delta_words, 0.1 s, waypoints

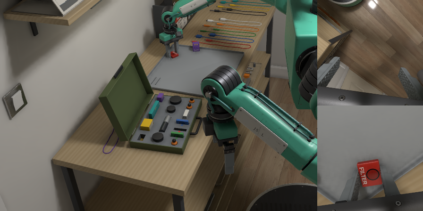R -40 1100 1950, 0 100 0, -83 0 -57, 37. L 86 774 840, 1 100 0, 14 0 -99, 110. Base. Camera 1118, -6 59 81, 99 10 0

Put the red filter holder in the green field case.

R right 1 up 13 near 14 tipaway 0 close 36 L right 0 cw 1 B500500500
